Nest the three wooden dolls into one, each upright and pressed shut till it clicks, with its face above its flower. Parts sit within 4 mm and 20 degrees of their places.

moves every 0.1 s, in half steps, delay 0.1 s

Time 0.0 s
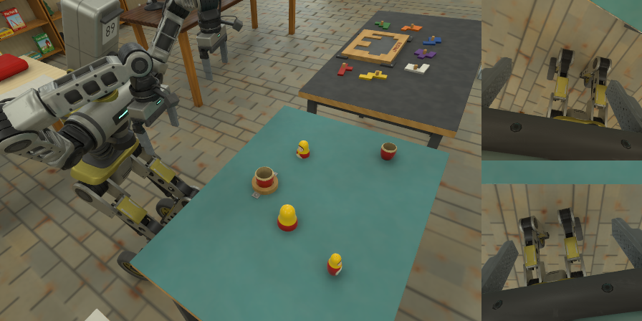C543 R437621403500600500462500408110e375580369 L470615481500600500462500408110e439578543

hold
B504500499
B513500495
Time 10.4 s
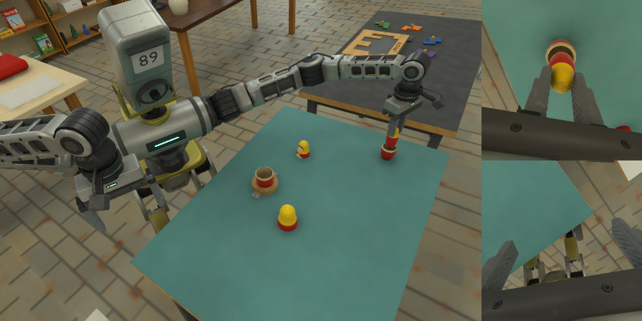C543 R432621341500600500411500454110e363580356 L605657431500600500412500453024e546618470

L500544500500512500500
L500544500500502500500
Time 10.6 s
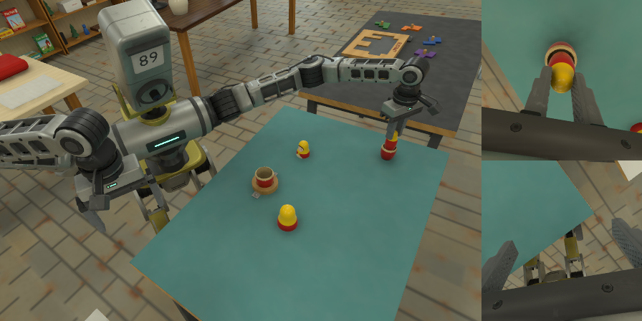C543 R432621341500600500411500454110e363580356 L605661431500600500407500462024e547620471

L500536500
L500526500
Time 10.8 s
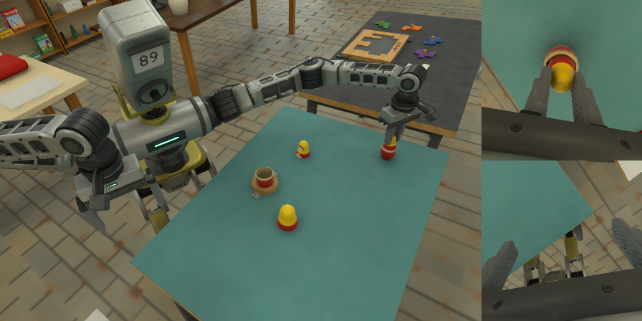C543 R432621341500600500411500454110e363580356 L605666431500600500407500463024e547622472

L500518500500500500525
hold
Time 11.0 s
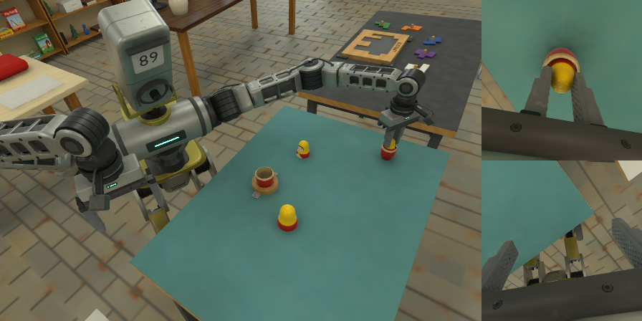C543 R432621341500600500411500454110e363580356 L605668431500600500407500463024e547623473

hold
hold
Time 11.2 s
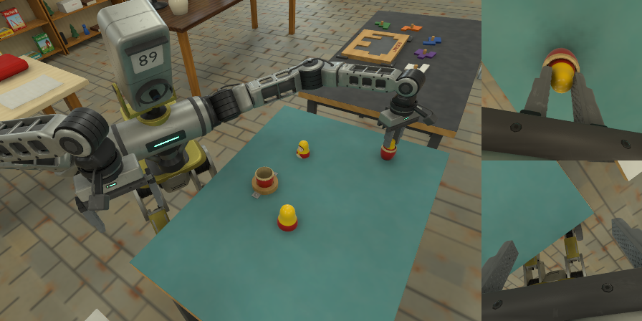C543 R432621341500600500411500454110e363580356 L605668431501600500407501463024e547623473

hold
hold
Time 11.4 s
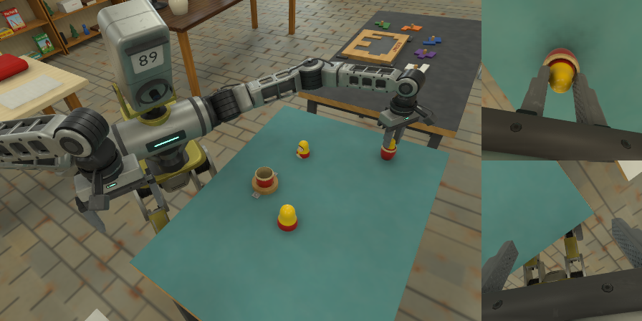C543 R432621341500600500411500454110e363580356 L605668431500600500407500463044e547623473

L500498500
L500482500
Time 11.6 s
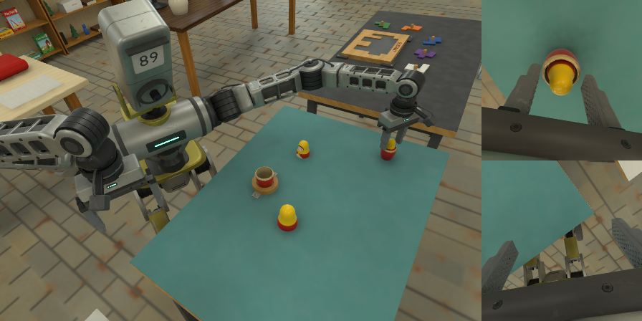C543 R432621341500600500411500454110e363580356 L605669431500600500407500463049e547623473

L496466501500498500513
L470458506500490500500
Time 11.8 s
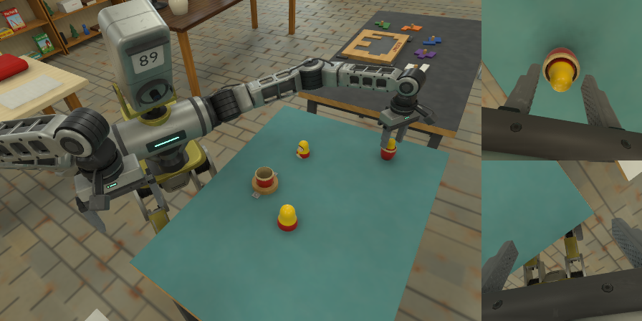C543 R432621341500600500411500454110e363580356 L605666431500600500407500462061e547623473

L442460511500482500500
L416476515500472500500
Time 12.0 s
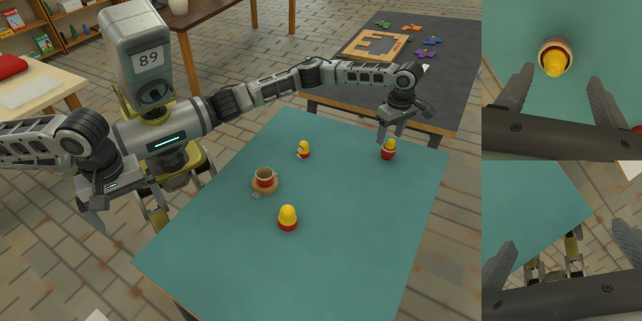C543 R432621341500600500411500454110e363580356 L600662432500600500409500458062e546623475

L405492518500468500500
L426500514500476500500
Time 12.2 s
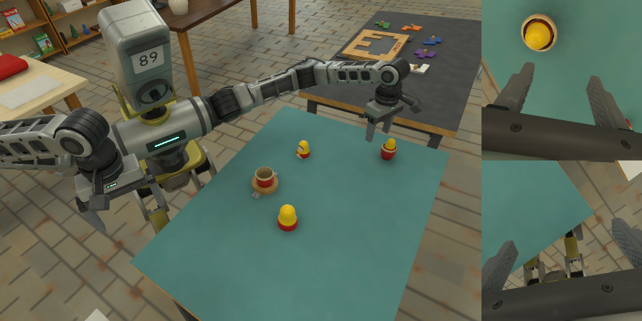C543 R432621341500600500411500454110e363580356 L590660433501600500415501448062e545627482

L453500508500484503500
L466502504500490503500
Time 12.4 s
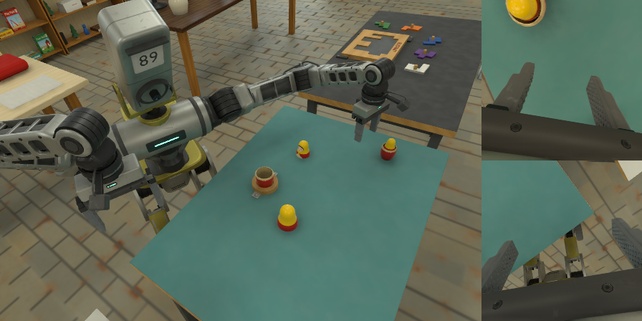C543 R432621341500600500411500454110e363580356 L583660435501600500419501441062e543633487

Re499500501 L469502505500490503500e491506517
L470500506501490501500e492502518
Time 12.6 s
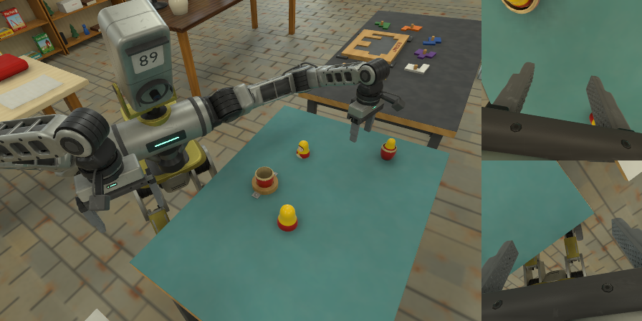C543 R432621341500600500411500454110e363580356 L580660435501600500421500439062e542635489

L466500507501488501500e491500519
Re499498499 L461498509500488500500e486500524
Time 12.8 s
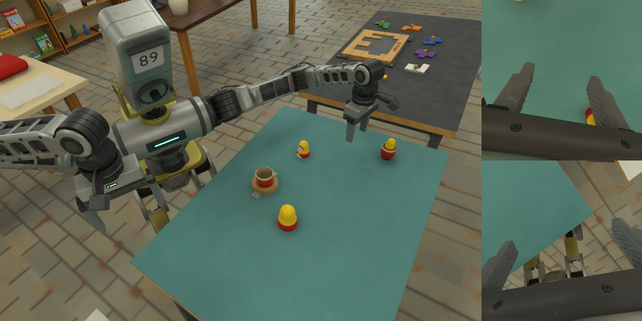C543 R432621341500600500411500454110e363580356 L576660436500600500424500435062e541635490

Re499504499 L437500512499480501500e479502536
L407502515499470501500e473504547
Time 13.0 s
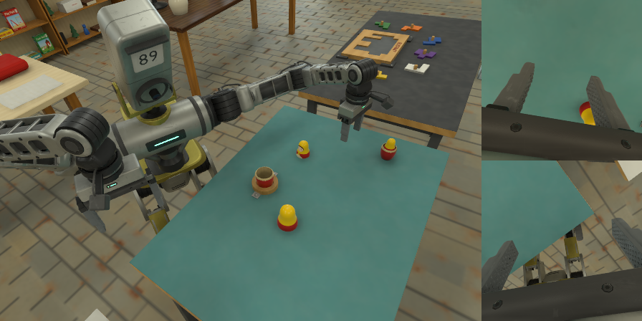C543 R432621341500600500411500454110e363579356 L572660437500600500428500431062e540635493

L395500519500466500500e469506546
L393500520500464500500e469502543
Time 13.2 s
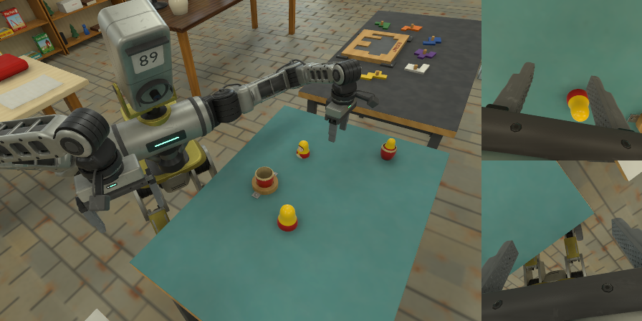C543 R432621341500600500411500454110e363580356 L560660439501600500437500423062e537636498

L395502519500466503500e466492543
Re499498499 L399502518500468503500e466484540
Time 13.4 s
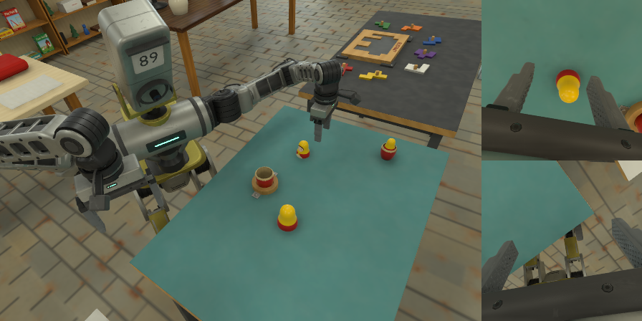C543 R432621341500600500411500454110e363580356 L549660441501600500448501415062e533636503

Re499502499 L423502514500476503500e471482530
L453502508500484503500e480486519
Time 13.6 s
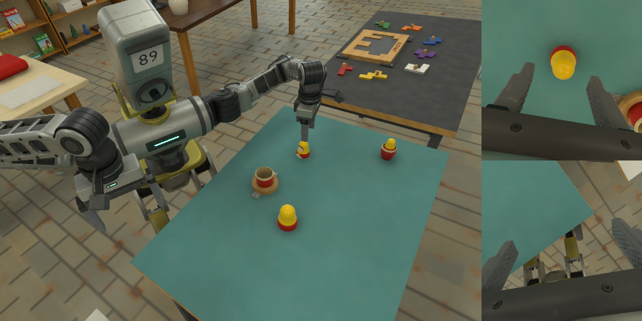C543 R432621341500600500411500454110e363579355 L538660443501600500458501409062e529634507

L477500502499492501500e490492510
Le497498503
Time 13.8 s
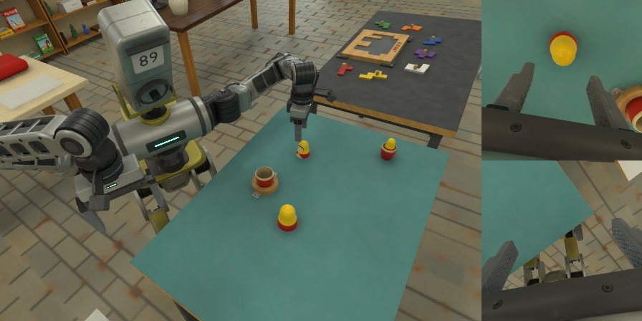C543 R432621341500600500411500454110e363580355 L534660444500600500462500407062e527633510

hold
hold
L509514497e494492505
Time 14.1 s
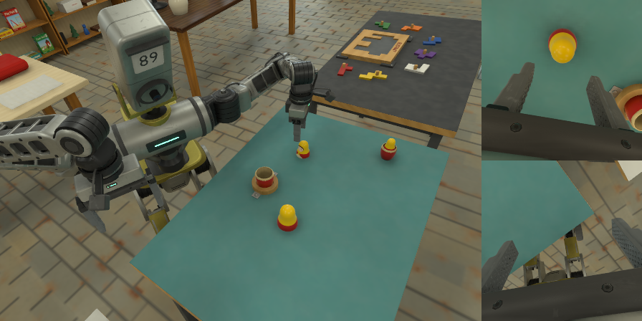C543 R432621341500600500411500454110e363580355 L534660444500600500463500407062e526632510

L516532496e488482508
L516548496e483474514
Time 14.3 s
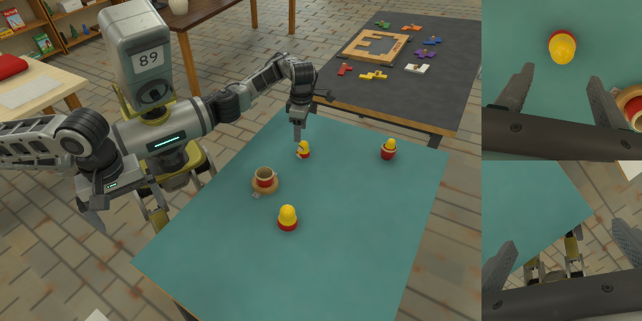C543 R432621341500600500411500454110e363580355 L535661443500600500462500407062e526632511

L513556496500500500500e484474512
L506552497
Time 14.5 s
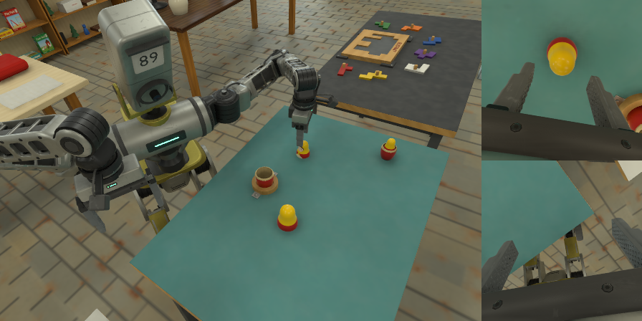C543 R432621341500600500411500454110e363580355 L537666443500600500463500407062e524629512

L501538499500500500460
L500520500500500500460
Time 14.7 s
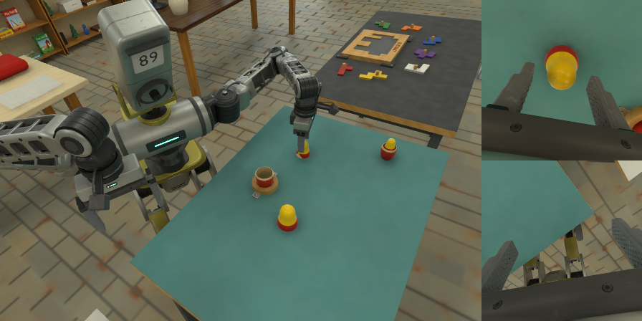C543 R432621341500600500411500454110e363580355 L537673443500600500462500407062e523627513

L500506500500500500460
L500502500500500500490
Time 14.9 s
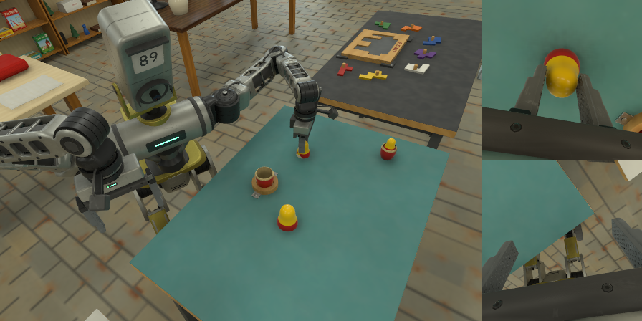C543 R432621341500600500411500454110e363580355 L537675443500600500463500407034e523627513

L500502500500500500490
L500502500500500500490e496484501
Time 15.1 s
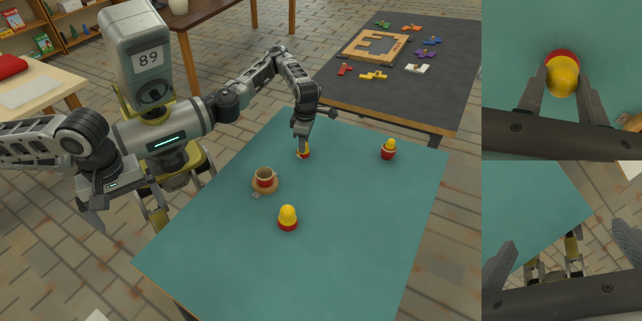C543 R432621341500600500411500454110e363580355 L537675443500600500463500407033e523627513

Le493466498
Le490460501
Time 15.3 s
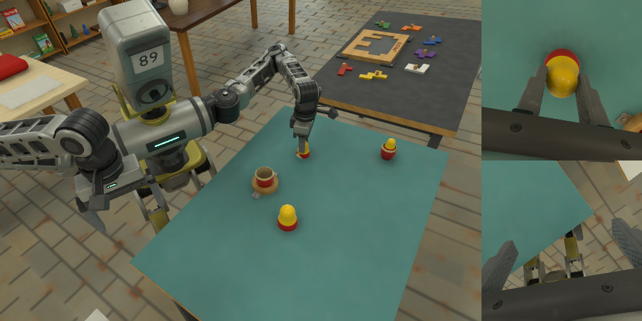C543 R432621341500600500411500454110e363580355 L537675443500600500463500407033e522625513

Le489456500
Le487452498
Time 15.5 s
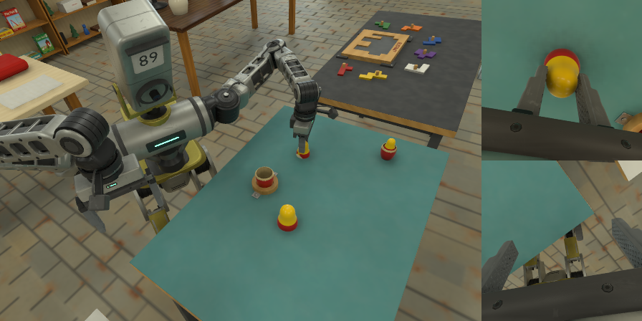C543 R432621341500600500411500454110e363580355 L537675443500600500463500407033e521621513

Le488450492
Le488450490
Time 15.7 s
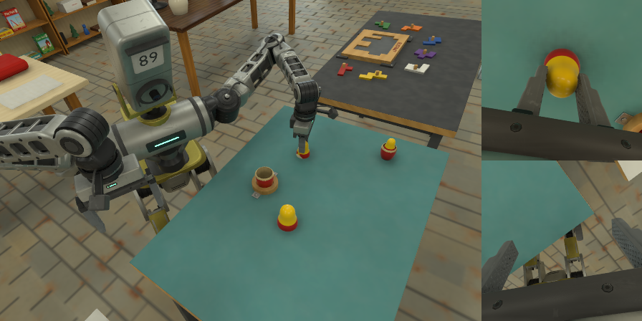C543 R432621341500600500411500454110e363580355 L537675443500600500463500407033e520616513

Le486450488
Le485448487
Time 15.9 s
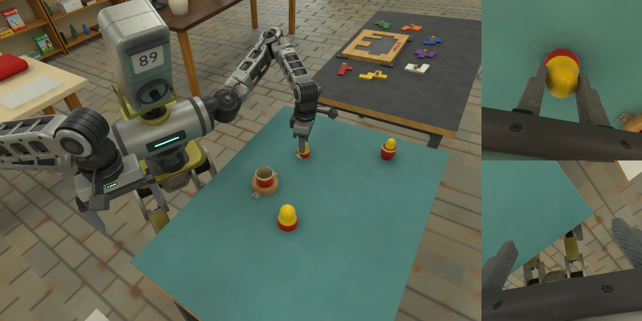C543 R432621341500600500411500454110e363580355 L537675443500600500463500407033e519610512

Le484446482
Le484446480
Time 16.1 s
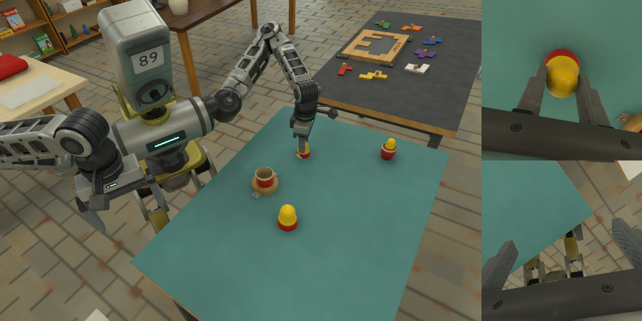C543 R432621341500600500411500454110e363580355 L537675443500600500463500407033e517605510

Le484446477
L500496500e485460481
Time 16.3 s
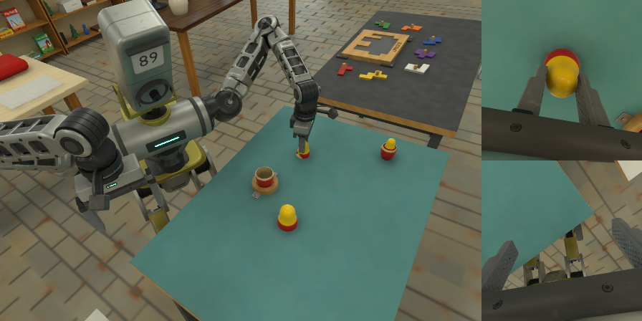C543 R432621341500600500411500454110e363580355 L537675443500600500463500407033e515599508

L503482500500504500500e492488497
L513470499500518500500
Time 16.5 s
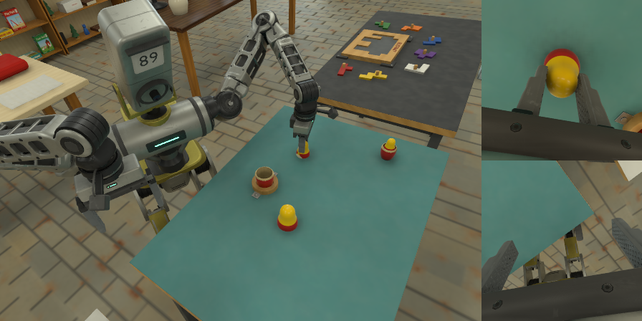C543 R432621341500600500411500454110e363580355 L537674443500600500462500407033e513594506

L530468494500548500500
L548472490500574500500
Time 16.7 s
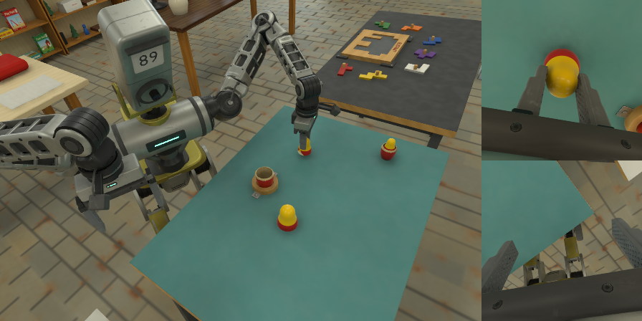C543 R432621341500600500411500454110e363580355 L539670442500600500452500412033e513595507

L564476490500586500500
L574478488500590500500
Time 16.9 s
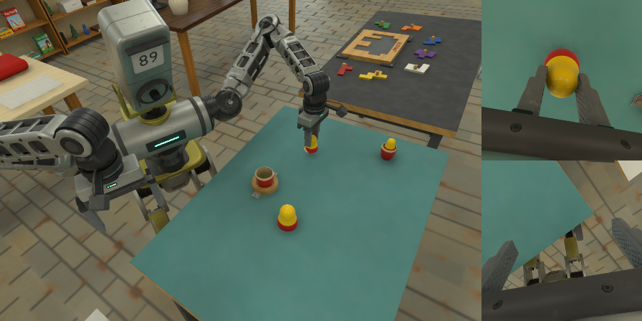C543 R432621341500600500411500454110e363580355 L545667441500600500428499431033e516598507

L584474485500590500500
L591472483500588497500
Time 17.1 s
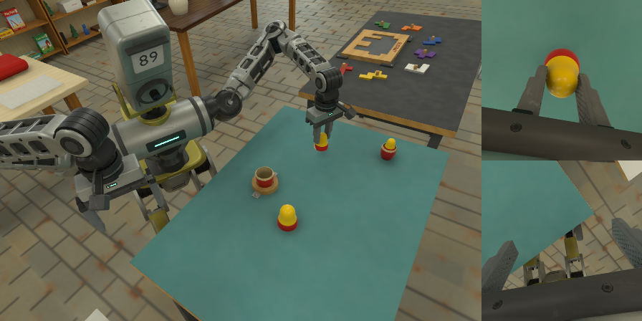C543 R432621341500600500411500454110e363580355 L554665440499600500409499459033e521603505

L595472485500584497500e551534461
L593472485501574499500e548532455
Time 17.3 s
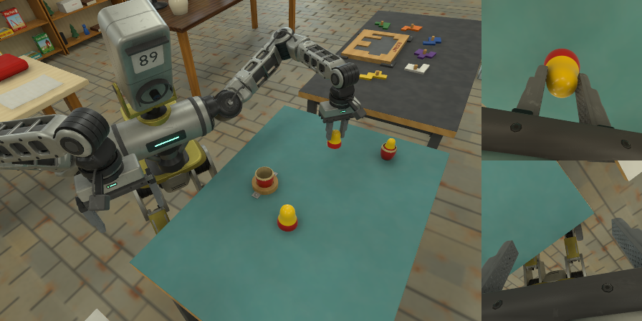C543 R432621341500600500411500454110e363580355 L564661438499600500400499491033e528608502

L580476486501560499500
L570478487500550497500
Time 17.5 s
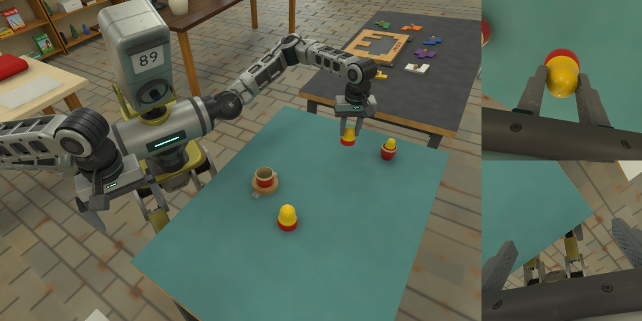C543 R432621341500600500411500454110e363580355 L574658436499600500401499517033e533611497

L564480490499544499500e531522457
L558484492500538500500e517486460
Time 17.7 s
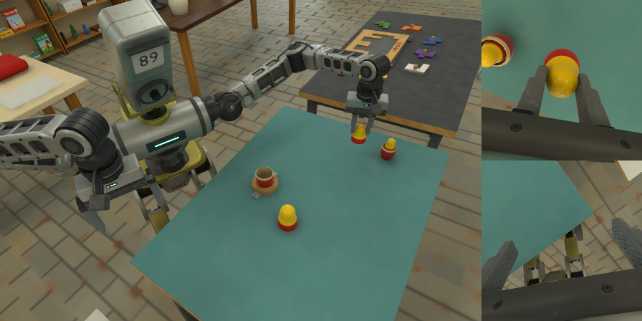C543 R432621341500600500411500454110e363580355 L582656435500600500406500535033e538616492

L554484491500536500500e506452456
L554482488499534499500e502442449
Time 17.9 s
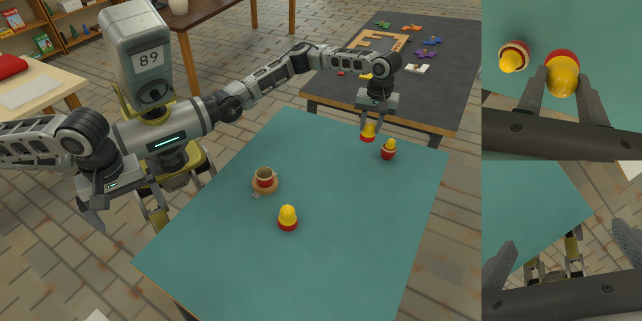C543 R432621341500600500411500454110e363580356 L588654435499600500412499547033e540615487

L561484487500538497500e504446434
L573486487500542497500e507458414
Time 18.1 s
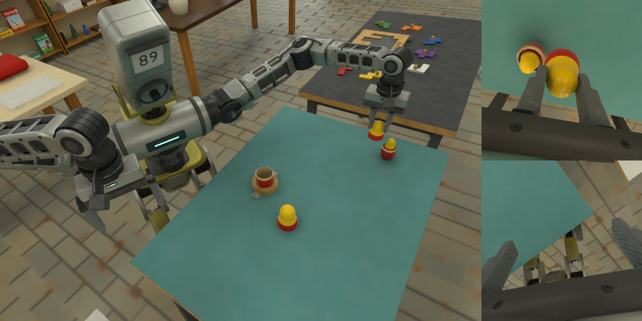C543 R432621341500600500411500454110e363580355 L594652433499600500419499559033e540608482

L564496487499536499500e513484420
L534516493499520499500e510502461
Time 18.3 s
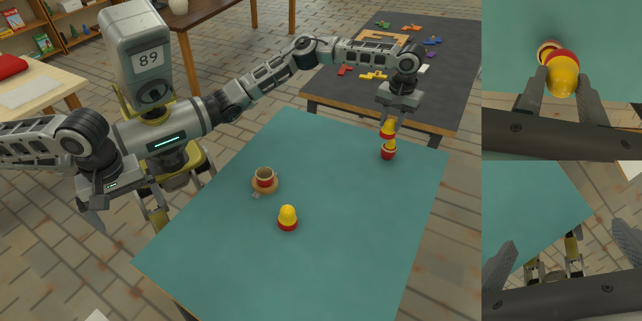C543 R432621341500600500411500454110e363580355 L602651432499600500429500571033e541603472

L510524499500508500500e504508493
L501514501500502500500
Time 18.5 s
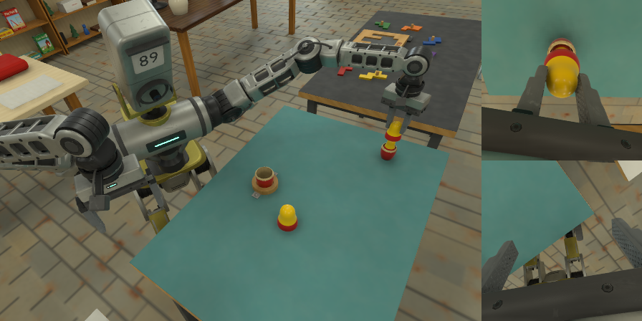C543 R432621341500600500411500454110e363580355 L605653431500600500433500575033e542604467

hold
hold
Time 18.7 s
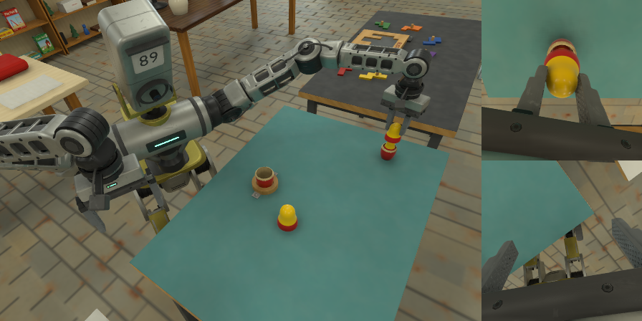C543 R432621341500600500411500454110e363580355 L605654431499600500434500575033e542604467

L501514501
L501528501501500499500
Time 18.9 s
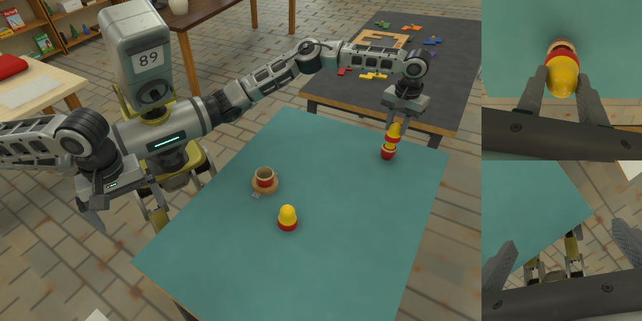C543 R432621341500600500411500454110e363580355 L605655431500600500434500575033e542604467

L500538503
L499538501
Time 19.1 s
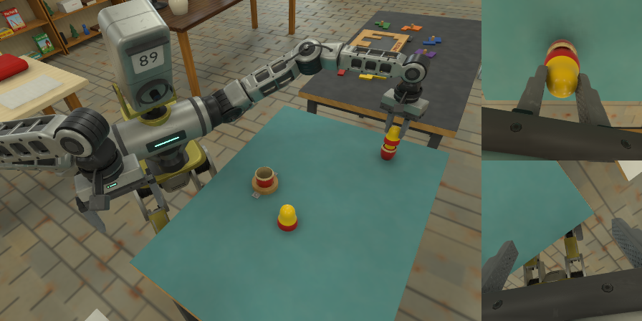C543 R432621341500600500411500454110e363580355 L605659431500600500434500575033e543605468

L500532500
L500522500
